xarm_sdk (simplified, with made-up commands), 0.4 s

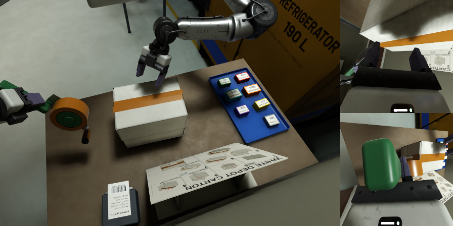R 400 -375 323, -52 45 -72, -2 84 54, 22. L 371 -12 266, 31 -45 -84, 76 65 -7, 72. Base. Camera 820 -102 808, -46 18 -87, 33 94 2
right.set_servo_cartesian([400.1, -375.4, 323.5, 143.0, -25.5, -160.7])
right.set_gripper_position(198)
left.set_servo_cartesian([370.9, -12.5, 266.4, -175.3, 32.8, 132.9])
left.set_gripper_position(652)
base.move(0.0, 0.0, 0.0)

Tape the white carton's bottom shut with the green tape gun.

right.set_servo_cartesian([422.7, -395.7, 270.6, 152.4, -11.1, -166.7])
right.set_gripper_position(4)
left.set_servo_cartesian([407.8, 54.7, 268.1, -164.1, 28.4, 130.6])
left.set_gripper_position(828)
base.move(0.0, -0.1, 0.0)
